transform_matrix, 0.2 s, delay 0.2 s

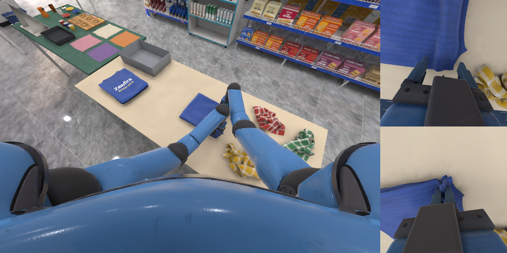R 650 -261 21, 0 0 -100, -56 -83 0, 12. L 470 -165 48, 0 0 -100, -56 -83 0, 75. Base. Head 0 62. Camera 93 1 811, 47 0 -88, 0 -100 0
right matrix: 0.826 -0.564 0.003 0.650 -0.564 -0.826 -0.002 -0.261 0.004 0.000 -1.000 0.021; gripper: 0.012
left matrix: 0.826 -0.563 0.001 0.470 -0.563 -0.826 -0.002 -0.165 0.002 0.002 -1.000 0.048; gripper: 0.075
base: 0.000 0.000 0.000
head: 0.002 1.083

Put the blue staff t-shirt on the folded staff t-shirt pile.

right matrix: 0.826 -0.564 -0.001 0.653 -0.564 -0.826 0.000 -0.257 -0.001 0.001 -1.000 0.016; gripper: 0.006
left matrix: 0.827 -0.563 0.001 0.475 -0.563 -0.827 -0.001 -0.161 0.002 0.000 -1.000 0.047
base: -0.002 -0.003 0.000
